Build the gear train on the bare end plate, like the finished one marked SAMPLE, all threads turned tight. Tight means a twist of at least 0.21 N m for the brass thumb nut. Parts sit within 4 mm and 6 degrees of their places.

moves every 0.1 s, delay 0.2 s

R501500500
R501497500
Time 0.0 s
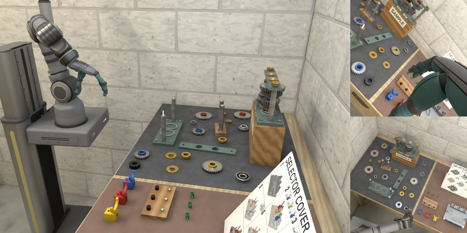C524 R427584489500600500599500489081t513490603i518589604m503590605e364542557

R501491500e500491500
R501484499e500483500
R501481499e500479500
R501486499e500484500
R501493500
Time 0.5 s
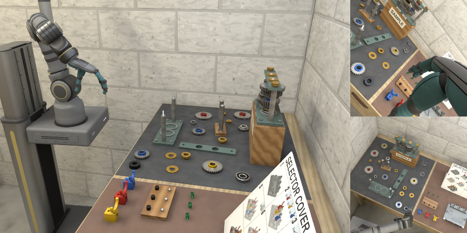C524 R427581488500600500599500489081t513490603i518589604m503590605e364538557

hold
hold
hold
B502497499
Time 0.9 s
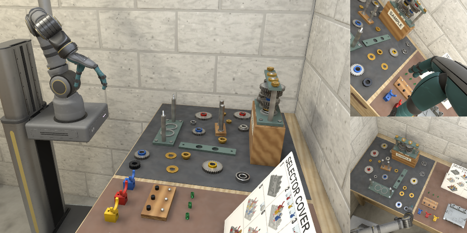C524 R427578489500600500599500489081t513490603i518589604m503590605e364536557

B508491498
B516482495
B524473493
B531464491
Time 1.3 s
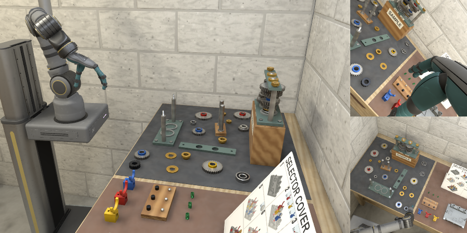C524 R430578483500600500599500488081t513490603i518589604m503590605e367536553

B536458490
B540453488
B542451487
B543450487
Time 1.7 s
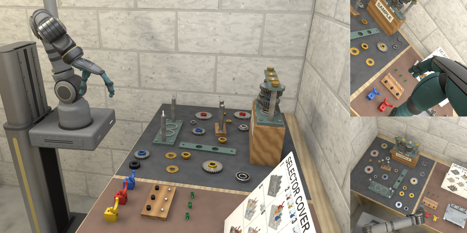C524 R440578464500600500599500486081t513490603i518589604m503590605e379536534

B542451488
B540453488
B537457489
B531463491
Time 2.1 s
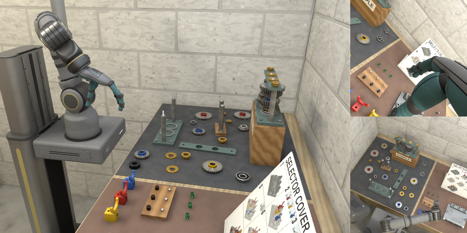C524 R452578438500600500598500482081t513490603i518589604m503590605e393536511

B525471493
B517480495
B510490497
hold
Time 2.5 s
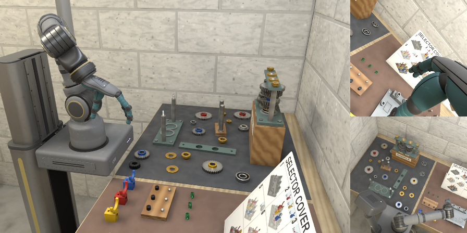C524 R459578420500600500598500480081t513490603i518589604m503590605e402536496

hold
hold
hold
hold
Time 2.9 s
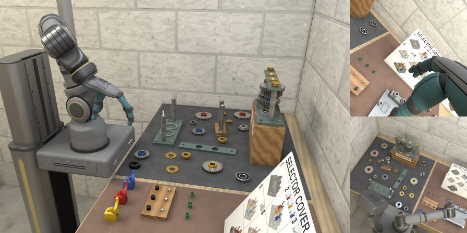C524 R459578421500600500598500480081t513490603i518589604m503590605e403536495

Rm500499500
Ri498500500m500487500
Ri497500500m500460488
Ri496500500m501453471
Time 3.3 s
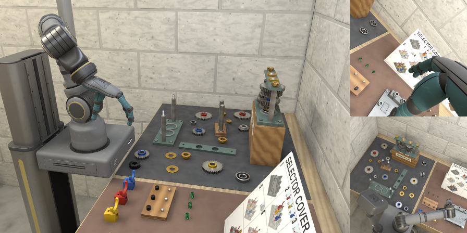C524 R459578421500600500598500480081t513490603i517589604m503583605e403536495

Ri496500500m502462460
Ri498500500m502482467
hold
Rm500499494
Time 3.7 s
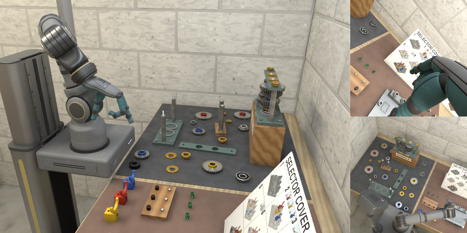C524 R459578421500600500598500480061t513490603i513588604m505538569e403536495

hold
R504500503
R509500508501501500500
R517503517503503499500t500505501i500495501
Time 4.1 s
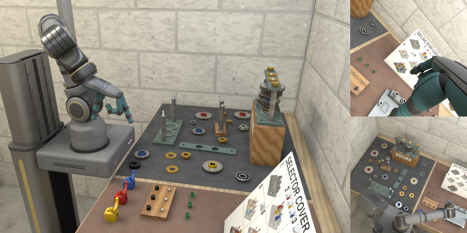C524 R459578421500600500598500480061t513489603i513589604m505537563e402536495

R527511528505505499500t500511501i500489501
R536519537506507499500t500508501i500492501
R541526543507507498500t500506500i500494500
R543529545507508498500t500501500
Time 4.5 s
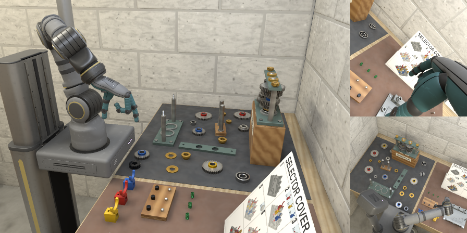C524 R467581429501600504597500475048t513498605i513580605m505537563e400537497

R543531545508508497500t500509501i500490501m500500498
R543532545508508497500t500502500i500499500m500500499
R544533544508508497500
R544533543507508497500m500500501
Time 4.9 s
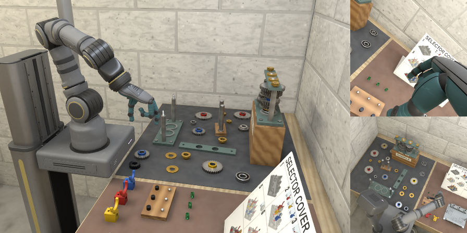C524 R481591444504599512594500466039t513503605i513573606m505537562e399537500

R546534541507508497500
R548534538507508497500
R550535534507508496500
R552536530507508496500
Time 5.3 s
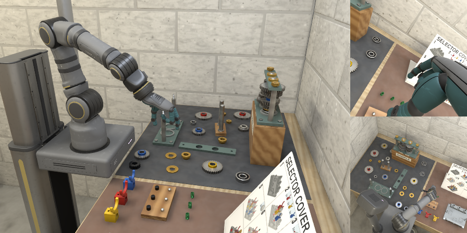C524 R498603459509597520590501457043t513501604i513577605m505537562e404536499

R554536526507508496500
R556536521507508496500
R558536517507508495500
R560536512507508495500
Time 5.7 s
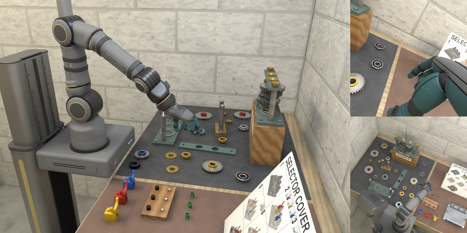C524 R514614467515595526586501450043t513501604i513577605m505537563e419534495

R561535508506508495500
R562535504506508495500
R562534500506508495500
R562533496506508494500
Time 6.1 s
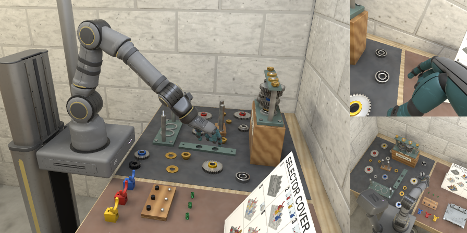C524 R536627471523592532581501441043t513501604i513577605m505537563e440539492

R563532494506508494500
R563532492506508494500
R564532492506508494500
R563532492505508494500
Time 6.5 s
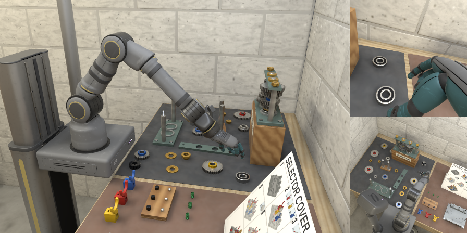C524 R554637470530588536576501435043t513501604i513577605m505537563e458550486

R563531492505508494500
R557528493504508494500
R548523494503506495500
R534515497502504496500
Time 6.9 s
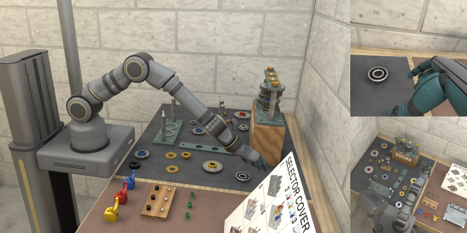C524 R574648468538584538570501428043t513501604i513577605m505537563e473567487

hold
R509502499
hold
hold
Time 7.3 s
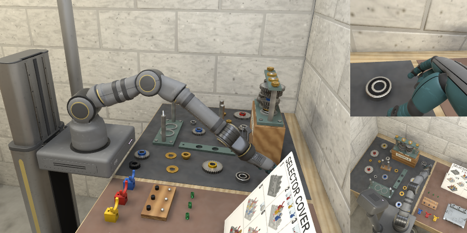C524 R583652467542582539567501426043t513501604i513577605m505537563e479577490

hold
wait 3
R499498499
hold
hold
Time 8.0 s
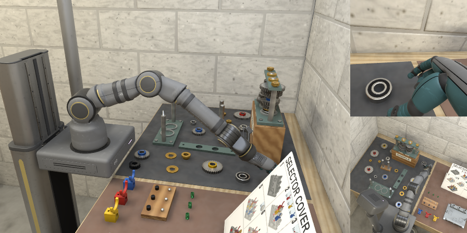C524 R583652467542582538567500426043t513501604i513577605m505537563e479577490

hold
R506503504
R513506509
R520511515500500499500
R523514517
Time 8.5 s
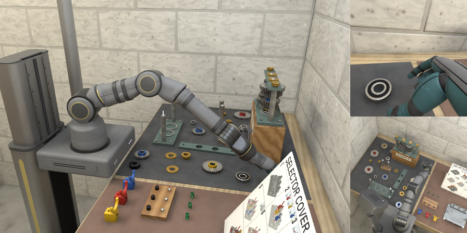C524 R584652468542582539567500426043t513501604i513577605m505537563e480579491

R521516516
R516516513
R511514510
R507512506
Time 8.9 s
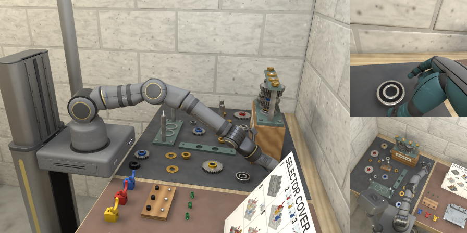C524 R591657473543582538567500426043t513501604i513577605m505537563e483591496

R505508504
hold
R501501500
Rt500503500i500496500
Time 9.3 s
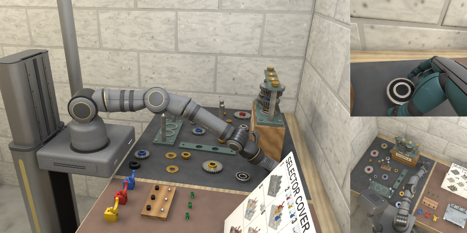C524 R593660475543582538567500426043t513501604i513577605m505537563e483597496

Rt500505500i500494500
Rt500505500
Rt500505500i500494500
Rt500504500i500495500
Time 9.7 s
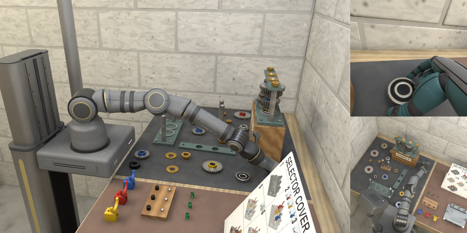C524 R593661475543582538567500426038t513504604i513573605m505537563e483597496

Rt500504500i500495500
Rt500499500i500499500
Rt500509500i500490499m500500499
Rt501518498i501481497m500500497
Rt501525496i502475495
Rm500500497
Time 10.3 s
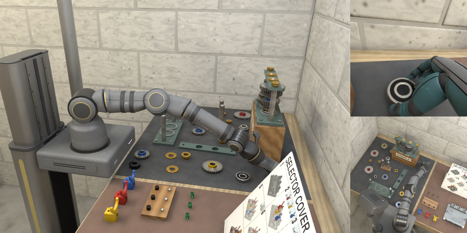C524 R593661475543582538567500426031t513508605i513568605m505537561e483597496

Rt502526495i503474494m500500497
hold
Rm500500497
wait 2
R498488500t501525495m500500498
R495475501500501500500
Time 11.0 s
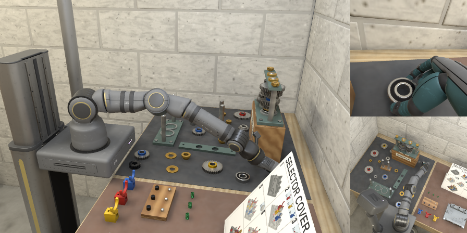C524 R593661475543582538567500426031t513509605i513567605m505537556e483597496

R485460506
R473453512500502500500m500500498
R459455518500503500500
R449461523
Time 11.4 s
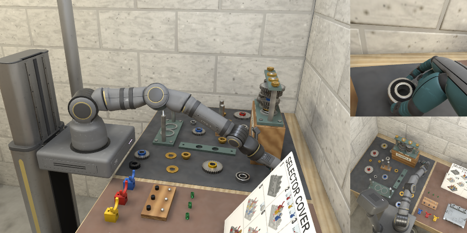C524 R591653476544582538566499425031t512509605i513567605m505537554e481584499

R441470527501503501500
R438475529
R436480530500502501500
R435482531500502501500e453454487
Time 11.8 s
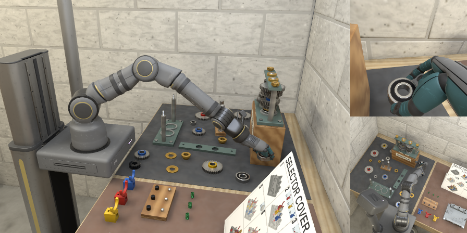C524 R575640483545581537563500423031t512509604i513567605m505537553e469559500

R436483532e453461496
R437484533500502501500
R439485534500502501500t503526495m500501500
R440485536500503500500
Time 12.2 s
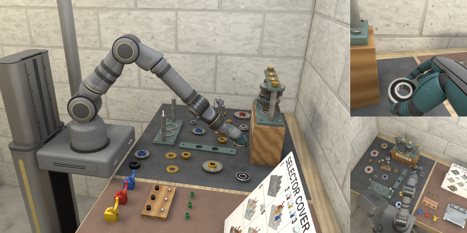C524 R555634494546581536561500421031t512509604i513567605m505537553e454545497

R442485539500503500500
R444485541500503501500
R446485543500503501500
R448486545500503501500
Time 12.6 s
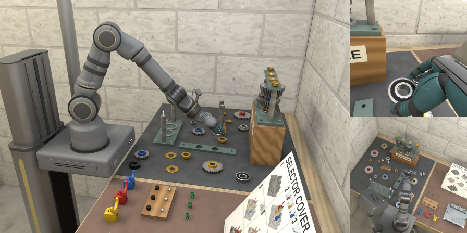C524 R533628508547581534559499419031t512509605i513567605m505538553e438538501

R450486547500503501500
R452485549500503501500
R453486551
R454487552501503501500
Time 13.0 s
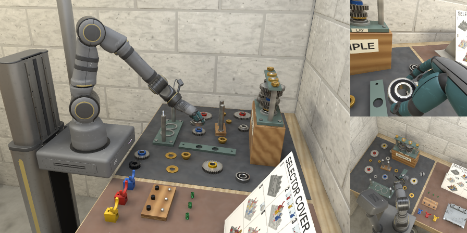C524 R518624522548581532556499417031t512509605i513567605m505538553e425535502

R454492554501503501500
R455498554501503501500
R457510552500503501500
R461524548500503500500
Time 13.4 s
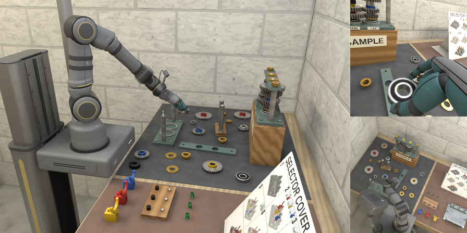C524 R503620539549582531554500416031t512509605i513567605m505538553e421535503

R470541537
R480554525501502500500t504526495
R489562513
R495564505
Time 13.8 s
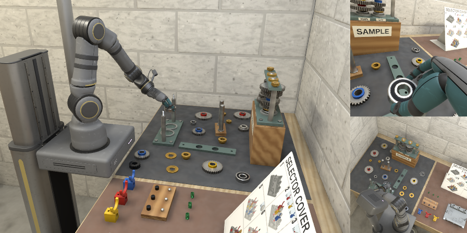C524 R491629554550582529551499414031t512509605i513567605m505538553e432538513

R499556501
R500544499
R500526498
R500512498
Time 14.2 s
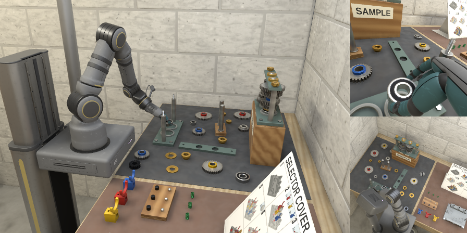C524 R490649557550582529550500413031t514509605i513567605m505538553e445547525

R500503499
hold
hold
hold
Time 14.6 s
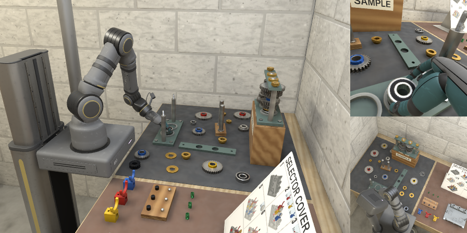C524 R489654556550581529550500414031t514509605i513567605m505538553e447549526

R500500498
R500502498
R501505497
R501506498
R501506498t501526495
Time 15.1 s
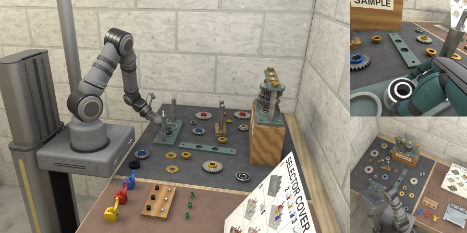C524 R489655556550582529550500414031t514509605i513567605m505538553e448549527

R500504499
R500499499
hold
hold
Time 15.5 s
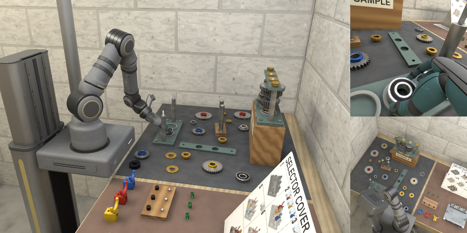C524 R489656556550581529550500414031t514509605i513567605m505538553e448550527

hold
hold
hold
Rt501522497i502478496
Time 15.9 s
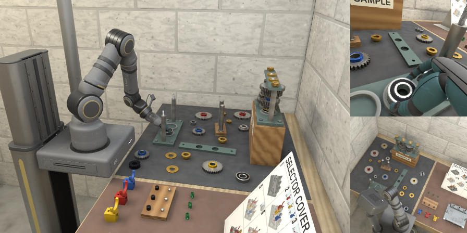C524 R489656556550582529550500414031t514509605i513568605m505538553e448550527

Rt500509499i500491499
Rt500499500i500501500
Rt500499500i500501500
Rt500499500i500502500
Rt500498500i500502500
Rt500496500i500504500
R500500499t500494500i500506500m500499504
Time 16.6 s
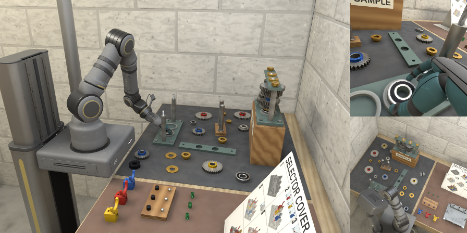C524 R489656556550582529550500414036t513506605i513571605m505538553e448550527

Rt500496500m500498506
Rt500498500m500498506
R500499499m500500505
R500490499t500501500m500500504
R501478499
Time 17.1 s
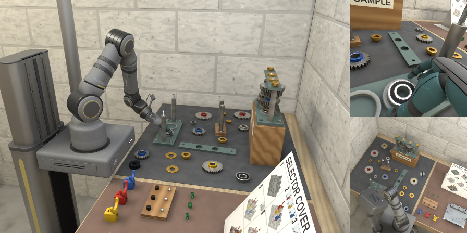C524 R489656556550582529550500414042t513502605i513576605m505536559e448550527

R501462499m500500502
R501448499
R503441497500502500500
R507440494499503500500t500499500i500501500
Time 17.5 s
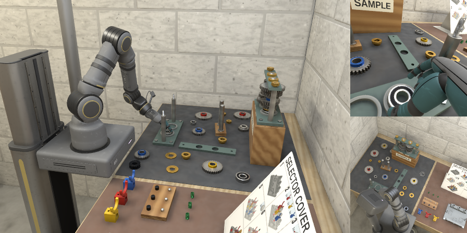C524 R490648556550582529550500414041t513503605i513576605m505536562e442544521

R517450486499505500500
R529463477500505500500
R540481468500506501500
R548495462500507500500
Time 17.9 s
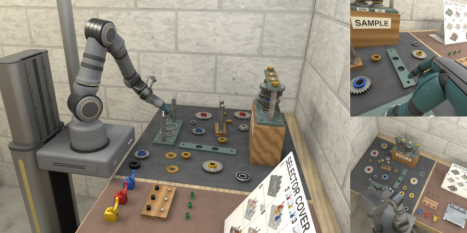C524 R493630554551582527547499412042t513502605i513577605m505536562e432537511

R551507459500508500500
R551513458500508500500
R549517455500507500500
R546519453500507500500
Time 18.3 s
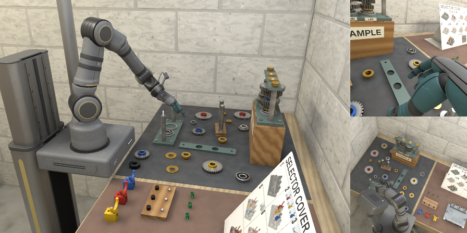C524 R508628542552582523540500408042t513502605i513577605m505536562e436538509

R543520450500507499500
R540520448500508499500
R537519446500507500500
R534519444500507500500
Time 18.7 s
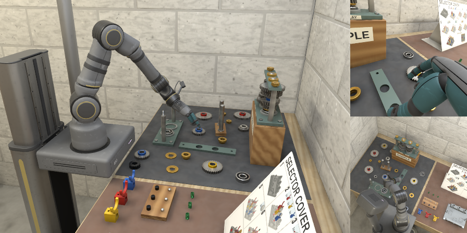C524 R523634526554582518532500405042t513502605i513577605m505536562e445541508

R531519442500507500500
R528519441500508500500
R526519440500508500500
R524519439500507500500
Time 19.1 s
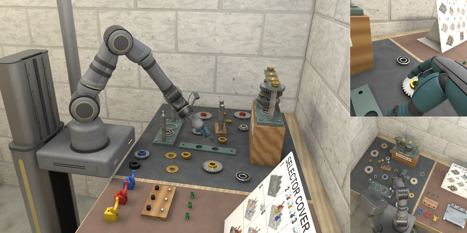C524 R534641508555582514524500403042t513502605i513577605m505536562e453546505

R522519439500507500500
R520518440500507500500
R517516448500506500500
R514512458500505499500
